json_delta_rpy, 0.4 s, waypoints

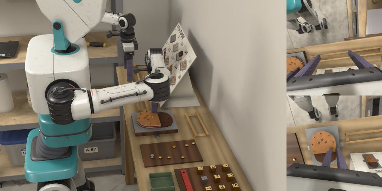R 424 85 58, 0 0 -100, 31 95 0, 19. L 344 314 127, 0 0 -100, 5 100 0, 120. Base. Camera 102 -1215 957, 17 83 -53, 98 -20 0

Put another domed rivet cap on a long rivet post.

{"right": {"position": {"x": 16.1, "y": -29.0, "z": 18.5}}, "left": {"position": {"x": 0.0, "y": 0.0, "z": 0.1}}, "base": {"forward": -0.1, "left": 0.0, "turn_left": 0.0}}
